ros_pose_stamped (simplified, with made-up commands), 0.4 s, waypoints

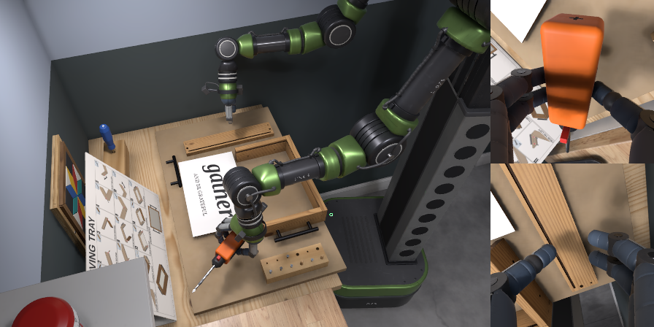R 600 -93 974, 0 -9 -100, 0 -100 9, 32, tips 0 -25 145, 12 24 147, -12 24 146. L 589 407 978, 38 -12 -92, -72 58 -37, 36, tips 0 26 144, 12 -27 146, -12 -27 146. Base. Camera 538 940 1951, 1 -64 -77, -100 1 -3
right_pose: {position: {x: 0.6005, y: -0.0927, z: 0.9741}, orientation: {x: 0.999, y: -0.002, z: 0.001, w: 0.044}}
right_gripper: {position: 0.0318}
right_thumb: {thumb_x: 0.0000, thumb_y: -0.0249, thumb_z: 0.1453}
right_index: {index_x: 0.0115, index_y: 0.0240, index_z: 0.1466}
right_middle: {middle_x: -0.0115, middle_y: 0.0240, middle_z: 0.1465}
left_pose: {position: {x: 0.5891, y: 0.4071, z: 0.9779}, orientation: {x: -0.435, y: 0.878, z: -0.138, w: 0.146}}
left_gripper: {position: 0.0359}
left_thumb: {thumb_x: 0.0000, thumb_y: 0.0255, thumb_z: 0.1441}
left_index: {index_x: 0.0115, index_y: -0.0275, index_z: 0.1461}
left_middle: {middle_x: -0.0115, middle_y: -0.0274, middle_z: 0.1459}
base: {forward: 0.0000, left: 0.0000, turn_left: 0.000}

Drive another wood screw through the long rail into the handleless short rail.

right_pose: {position: {x: 0.6009, y: -0.0926, z: 0.9740}, orientation: {x: 0.999, y: -0.002, z: 0.000, w: 0.044}}
right_gripper: {position: 0.0319}
right_thumb: {thumb_x: 0.0000, thumb_y: -0.0250, thumb_z: 0.1448}
right_index: {index_x: 0.0115, index_y: 0.0234, index_z: 0.1465}
right_middle: {middle_x: -0.0115, middle_y: 0.0239, middle_z: 0.1465}
left_pose: {position: {x: 0.5588, y: 0.4041, z: 1.0349}, orientation: {x: -0.540, y: 0.756, z: -0.319, w: 0.185}}
left_gripper: {position: 0.0210}
left_thumb: {thumb_x: 0.0000, thumb_y: -0.0094, thumb_z: 0.1267}
left_index: {index_x: 0.0115, index_y: 0.0034, index_z: 0.1341}
left_middle: {middle_x: -0.0115, middle_y: 0.0035, middle_z: 0.1339}
base: {forward: 0.0002, left: 0.0000, turn_left: 0.000}
